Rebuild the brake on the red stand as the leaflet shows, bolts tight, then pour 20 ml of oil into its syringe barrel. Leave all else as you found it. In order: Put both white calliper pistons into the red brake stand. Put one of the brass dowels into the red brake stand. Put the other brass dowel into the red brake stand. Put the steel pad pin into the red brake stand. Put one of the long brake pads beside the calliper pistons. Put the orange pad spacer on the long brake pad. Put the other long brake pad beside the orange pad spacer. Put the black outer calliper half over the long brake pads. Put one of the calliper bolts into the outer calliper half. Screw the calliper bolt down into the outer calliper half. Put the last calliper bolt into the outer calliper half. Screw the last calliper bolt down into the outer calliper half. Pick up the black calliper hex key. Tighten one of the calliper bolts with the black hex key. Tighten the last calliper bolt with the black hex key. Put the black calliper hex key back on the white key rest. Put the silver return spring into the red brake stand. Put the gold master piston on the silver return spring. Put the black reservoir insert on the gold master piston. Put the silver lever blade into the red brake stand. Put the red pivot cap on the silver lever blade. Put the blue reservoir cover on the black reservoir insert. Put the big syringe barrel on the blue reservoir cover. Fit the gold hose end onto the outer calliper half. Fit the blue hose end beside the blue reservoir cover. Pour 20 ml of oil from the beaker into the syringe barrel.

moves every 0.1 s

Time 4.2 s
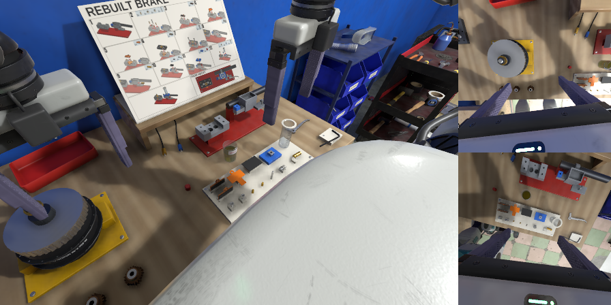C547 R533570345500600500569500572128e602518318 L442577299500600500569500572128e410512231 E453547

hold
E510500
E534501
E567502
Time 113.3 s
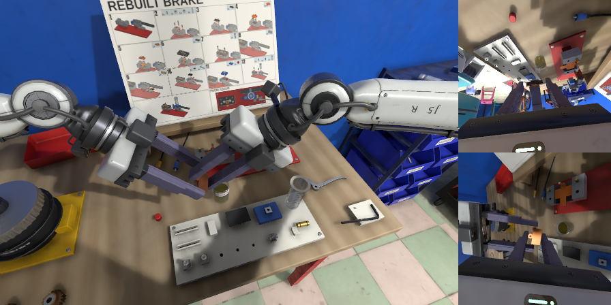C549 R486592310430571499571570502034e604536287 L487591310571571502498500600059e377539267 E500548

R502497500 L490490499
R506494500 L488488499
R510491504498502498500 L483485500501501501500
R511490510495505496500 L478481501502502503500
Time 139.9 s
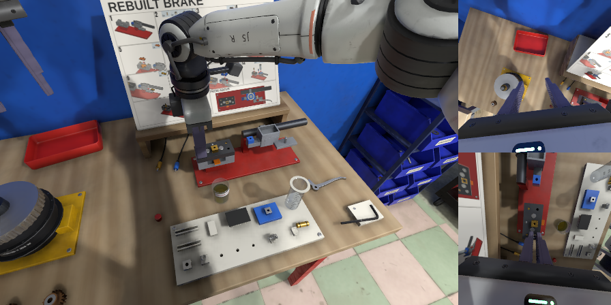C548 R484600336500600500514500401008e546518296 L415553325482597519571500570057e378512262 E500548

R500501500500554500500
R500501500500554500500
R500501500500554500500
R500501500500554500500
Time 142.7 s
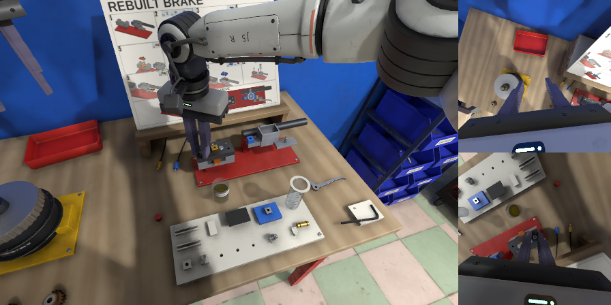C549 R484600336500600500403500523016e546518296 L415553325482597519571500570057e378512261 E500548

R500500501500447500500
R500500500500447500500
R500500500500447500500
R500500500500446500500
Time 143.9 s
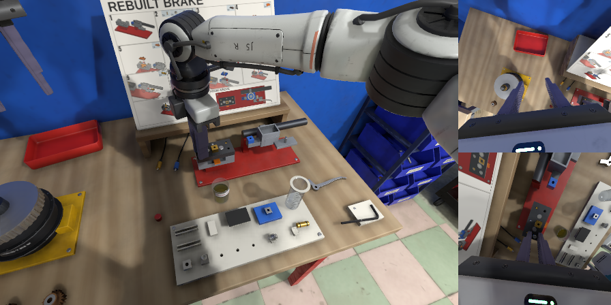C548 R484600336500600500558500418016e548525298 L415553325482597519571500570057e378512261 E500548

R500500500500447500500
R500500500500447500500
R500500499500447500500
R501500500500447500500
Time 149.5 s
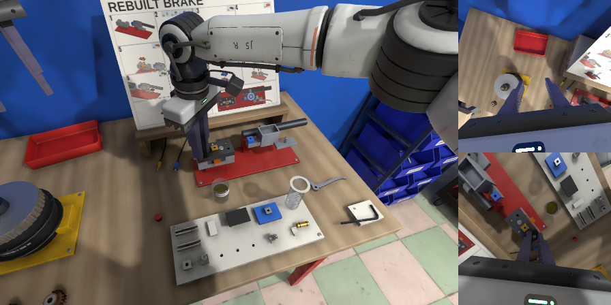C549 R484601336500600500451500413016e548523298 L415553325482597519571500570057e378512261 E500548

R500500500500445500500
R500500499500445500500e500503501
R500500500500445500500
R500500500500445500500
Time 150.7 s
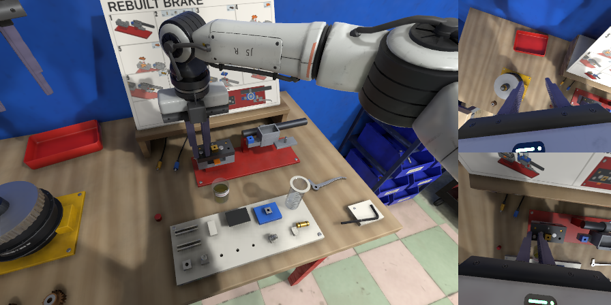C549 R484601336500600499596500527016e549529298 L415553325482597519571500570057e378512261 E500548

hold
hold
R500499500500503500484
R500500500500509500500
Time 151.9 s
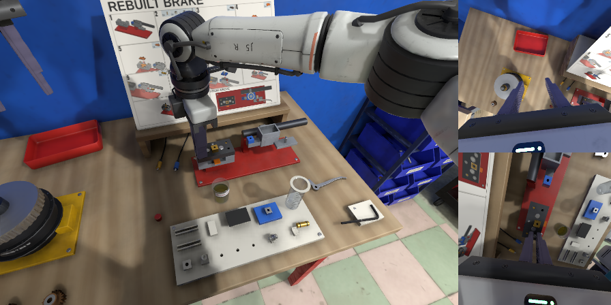C549 R484601336500600499541500409008e548525298 L415553325482597519571500570057e378512261 E500548

R501500500500555500500
R501500500500555500500
R501500500500555500500
R501500500500555500500
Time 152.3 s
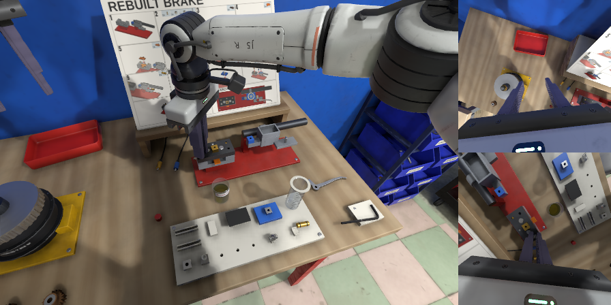C549 R484601336499600500451500413008e549523298 L415553325482597519572500570057e378512261 E500548

R501499500500555499500
R501499500500554499500
R501499500500554500500e496491498
R501499500500555500500
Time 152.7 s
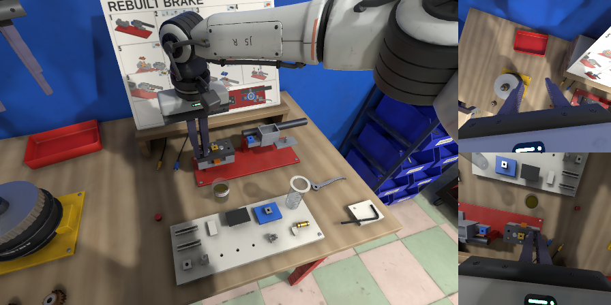C549 R484601336499600500406500467008e547520297 L415553325482597519571500570057e378512261 E500548

R501499500500555500500
R501499500500555499500
R501499500500555499500
R500499500500555500500
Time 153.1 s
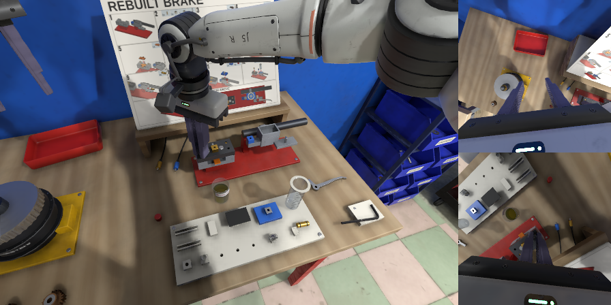C549 R484601336500600500418500557008e546518296 L415553325482597519571500570057e378512261 E500548

R500499500500554500500
R500499500500554500500
R500499500500555500500
R500499500500551500500
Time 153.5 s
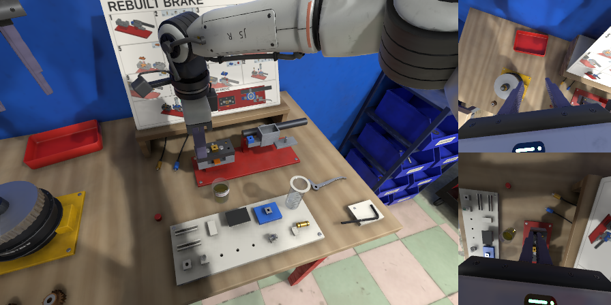C549 R484601336500600500485500599008e544515295 L415553325482597519571500570057e378512261 E500548

R500499500500532500500
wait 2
R500499500500500500500
hold
R500499500500500500510
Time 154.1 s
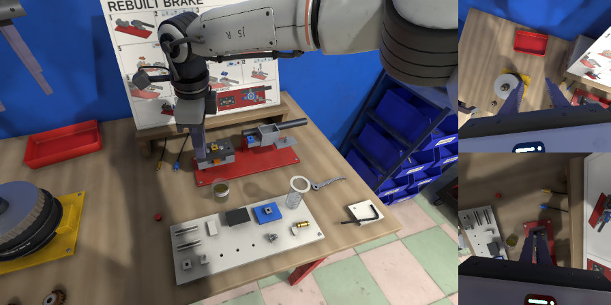C549 R484601336500600500504500600008e544514294 L415553325482597519571500570057e378512261 E500548

R500499500500497500508
R500499500500491500500e498497499
R500499500500473500500
R500500500500454500500
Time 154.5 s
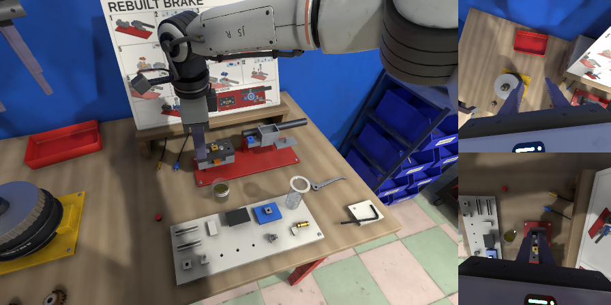C548 R484600336500600500475500597016e544514294 L415553325482597519571500570057e378512262 E500548

R501501500500446500500
R500500500500444500500
R499500499500444500500
R500500499500444500500
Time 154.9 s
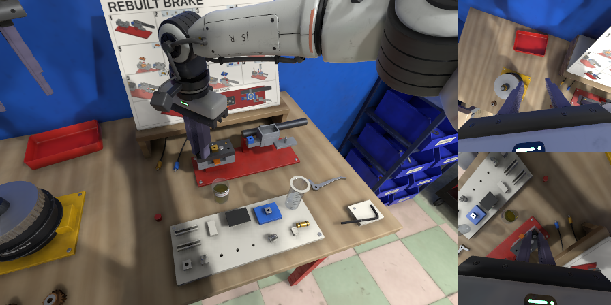C548 R484600336500600500411500546016e546517296 L415553325482597519571500570057e378512261 E500548

R500501500500444500500
R500501500500444500500
R500500500500445500500
R500500500500445500500
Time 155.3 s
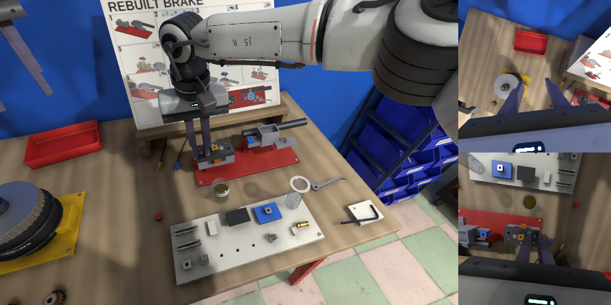C549 R484601336500600500403500474016e547521297 L415553325482597519571500570057e378512261 E500548

R500500500501444500500
R500500500500444500500
R500500500500444500500
R500500500500444500500
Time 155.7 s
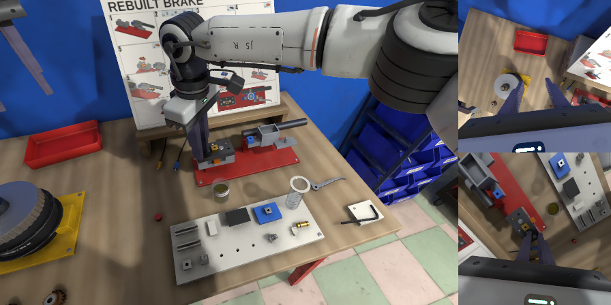C549 R484601336500600500456500410016e548523298 L415553325482597519571500570057e378512261 E500548

R500500500500444500500
R500500500500445500500
R500500500500445500500e500501500
R500500500500444500500
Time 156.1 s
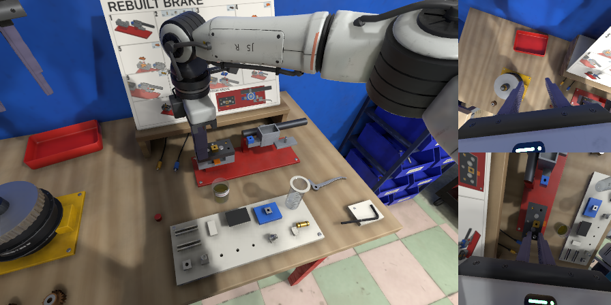C549 R484601336500600500547500412016e549525298 L415553325482597519571500570057e378512261 E500548

R500500500500444500500
R500500500500444500500
R500500500500444500500
R500500500500444500500
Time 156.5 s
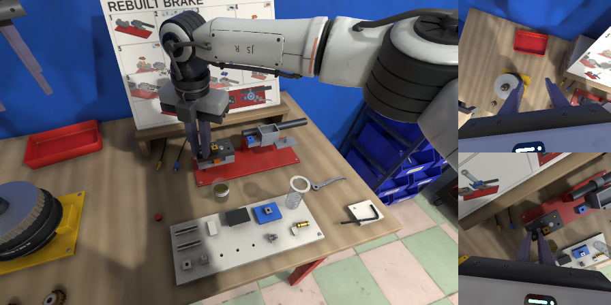C549 R484600336500600500597500477016e549527298 L415553325482597519571500570057e378512261 E500548

R500500500500444500500
R500500500500448500500
R500500500500468499500
R500500500500489500500
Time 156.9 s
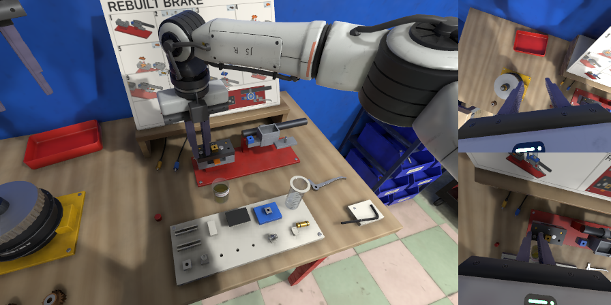C549 R484600336500600499593500536016e549529298 L415553325482597519571500570057e378512261 E500548

hold
hold
R500500500500503500484
R500500500500509499500
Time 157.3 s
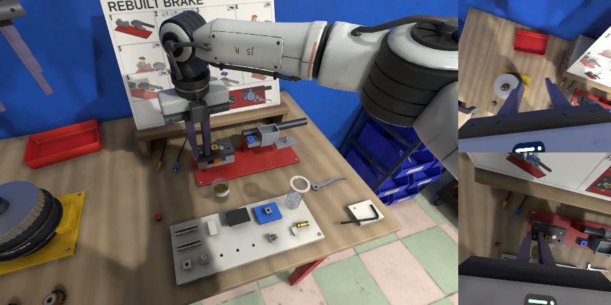C549 R484601336500600499594500533016e549529299 L415553325482597519571500570057e378512261 E500548

R500500500500527499500
R500500500500546500500
R500500500500554500500
R500500500500556500500e500493499
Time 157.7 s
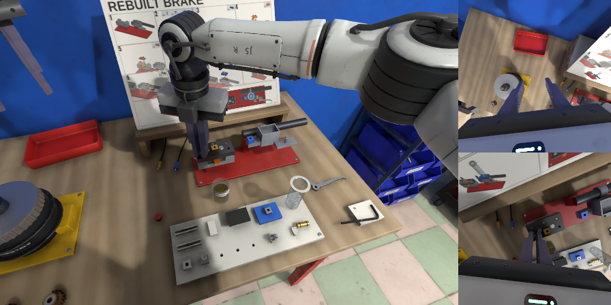C549 R484601336500600499597500477009e548528298 L415553325482597519571500570057e378512261 E500548

R500500500500556500500
R500500500500556500500
R500500500500556500500
R501500500500555500500
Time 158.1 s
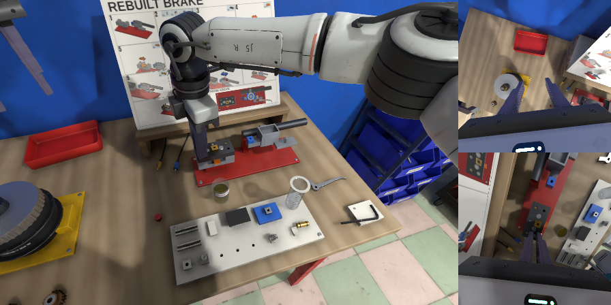C549 R484601336499600499537500407009e548526298 L415553325482597519571500570057e378512261 E500548

R501500500500555500500
R501500500500556500500
R501500500500556500500
R501500500500556500500
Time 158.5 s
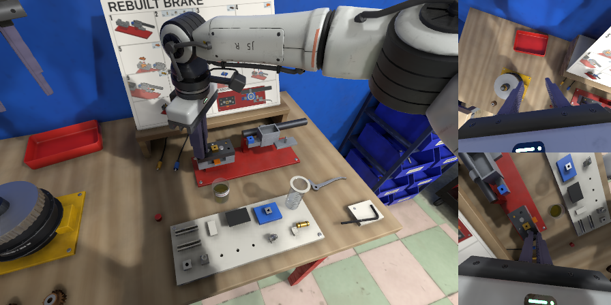C549 R484601336499600500456500410009e549524298 L415553325482597519571500570057e378512261 E500548

R501499500500556499500e496490497
R501499500500555499500
R501499500500555500500
R501499500500556500500
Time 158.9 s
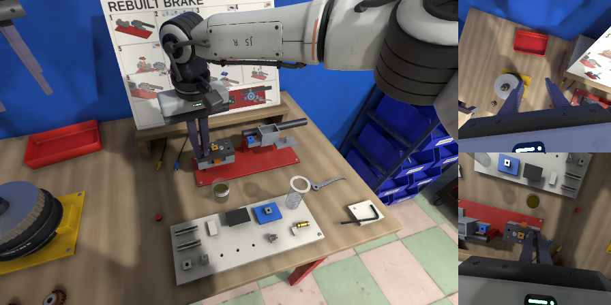C549 R484601336499600501404500473009e548520297 L415553325482597519571500570057e378512261 E500548

R501499500500556500500
R501499500500556500500
R501499500500556499500
R501499500499556499500
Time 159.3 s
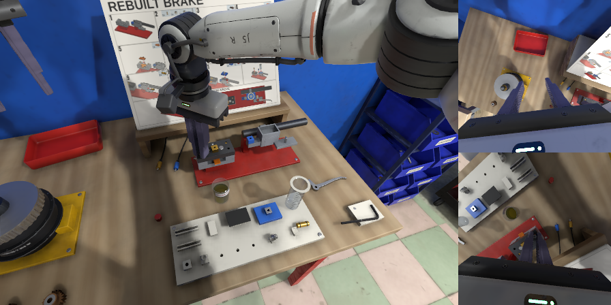C549 R484601336500600501416500554009e546518296 L415553325482597519571500570057e378512261 E500548

R500499500500555500500
R500499500500555500500
R501499500500556500500
R501499500500552500500
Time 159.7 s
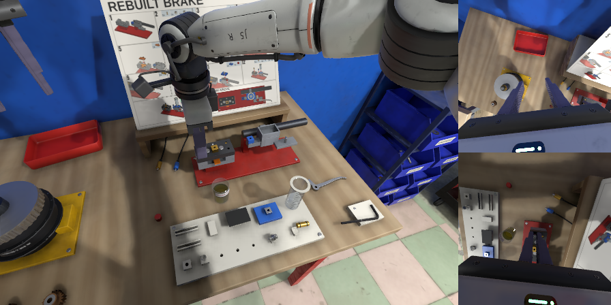C549 R484601336500600500484500599009e545515295 L415553325482597519571500570057e378512261 E500548

R500499500500532499500
R500499500500512499500
hold
hold
R499499500500500501514
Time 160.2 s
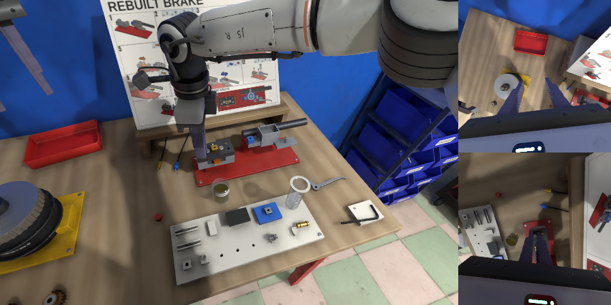C549 R484601336501600500503500600008e543515294 L415553325482597519571500570057e378512261 E500548

hold
hold
hold
R501499500
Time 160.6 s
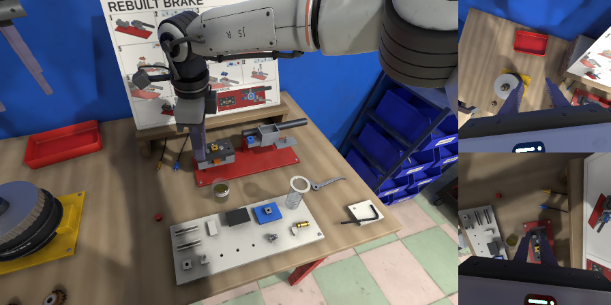C549 R484600336500600500503500600022e544514295 L415553325482597519571500570057e378512261 E500548

R501494500
R500487499500498500500
R500482493500493500500e502486496
R501480487500486500500
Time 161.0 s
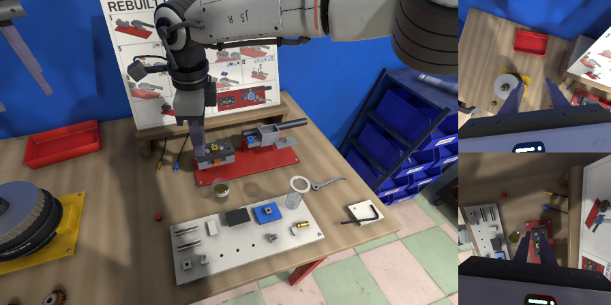C549 R484594334500600500496500600022e545511294 L415553325482597519571500570057e378512261 E500548

R502484482500475500500
R502490479500467500500
R502495480500463499500
R501497482499462499500
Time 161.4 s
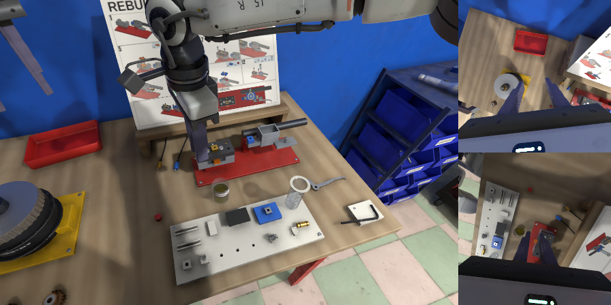C549 R485590327500600501454499589022e550506293 L415553325482597519571500570057e378512261 E500548

R501499482499462500500
R502500482499462500500
R502500482500461500500
R502500482500461500500
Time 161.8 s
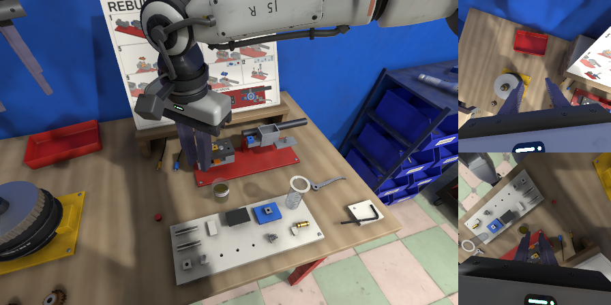C549 R485590319500600500413500549022e554506293 L415553325482597519571500570057e378512261 E500548

R501501482499462500500
R501502482499462500500
R502502482500462500500
R502502482500462500500
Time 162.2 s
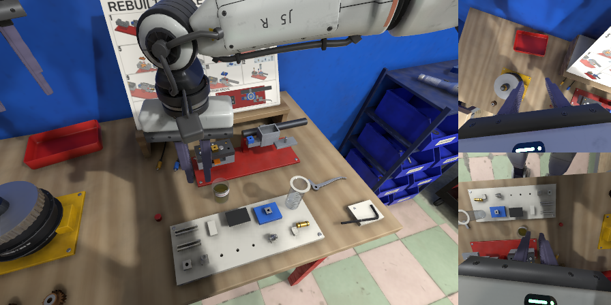C549 R486591310500600501401500485022e558508294 L415553325482597519571500570057e378512261 E500548

R501503483500461500500
R501504483499461500500
R502504482499462500500
R502504482500462500500e503503501
